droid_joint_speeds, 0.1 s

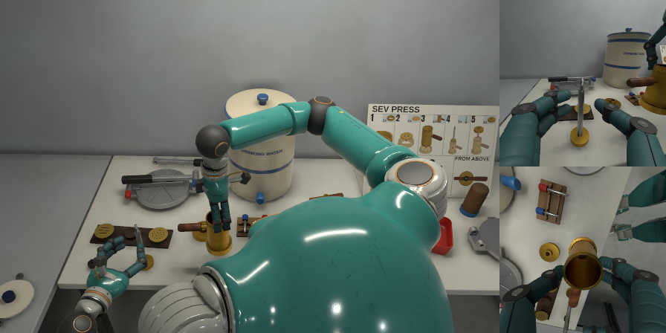R joints 94 30 -66 108 88 -97 -70, 356 29 182, 1 -1 -100, -98 22 -1, 47, tips 0 -33 145, 12 30 146, -12 31 147. L joints -7 23 14 123 -88 47 -150, 414 240 138, 75 -65 -10, -66 -75 -1, 33, tips 0 26 145, 12 -25 146, -12 -24 146. Torso joints 469. Base. Camera -262 311 906, 66 -40 -64, -51 -86 1

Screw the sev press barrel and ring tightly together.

[-0.12, -0.03, -0.17, 0.03, -0.25, 0.15, -1.74, 0.75, 0.000, 0.000, 0.000, 0.000, 0.000, 0.000, 0.000, 0.000, 0.000, 0.00, 0.00, 0.00, 0.00, 0.01, 0.00, 0.00, 0.70, 0.000, 0.000, 0.000, 0.000, 0.000, 0.000, 0.000, 0.000, 0.000, 0.000, 0.000, 0.000, 0.00]
